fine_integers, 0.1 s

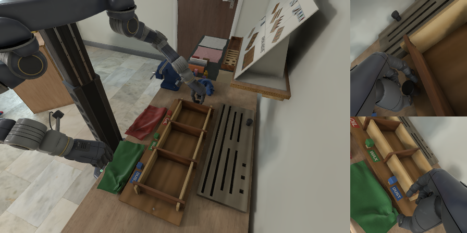R 393 -233 162, 4 4 -100, 67 74 5, 22, tips 15 21 124, 15 73 126, 6 43 74, -10 41 66, -22 39 59. L 434 341 52, 1 0 -100, -95 -31 -1, 6, tips 3 -31 124, 27 -60 125, 7 -44 69, -9 -41 62, -22 -41 56. Base. Camera 774 -312 720, -41 54 -74, 79 62 1
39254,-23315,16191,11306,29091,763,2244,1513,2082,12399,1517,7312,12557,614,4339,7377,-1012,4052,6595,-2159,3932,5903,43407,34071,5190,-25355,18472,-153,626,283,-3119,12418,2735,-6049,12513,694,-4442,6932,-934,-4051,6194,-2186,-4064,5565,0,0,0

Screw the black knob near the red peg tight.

39290,-23296,16184,11308,29094,753,2278,1523,2075,12401,1511,7359,12552,605,4349,7397,-1014,4053,6611,-2136,3934,5904,43507,34162,5135,-25338,18474,-160,0,-16,-3419,12418,3135,-5949,12513,689,-4449,6890,-938,-4049,6205,-2157,-4065,5484,-2,28,-1
